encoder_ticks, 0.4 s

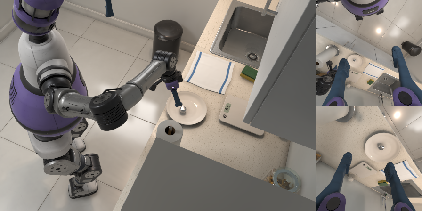R joints -29 133 36 106 -72 71 -126, 501 -344 1120, 29 -14 -95, 23 97 -7, 79. L joints 163 -6 -114 57 -14 110 -119, 304 -48 1399, 0 0 -100, 0 100 0, 100. Torso joints 236. Camera 68 -1007 2153, 27 51 -82, 92 -38 7
1712,3565,2456,3259,1226,2855,620,79,3897,1979,753,2696,1885,3297,690,100,236

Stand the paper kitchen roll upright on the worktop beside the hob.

1903,3506,2406,3332,1194,2984,780,93,3897,1978,753,2693,1884,3299,689,100,235
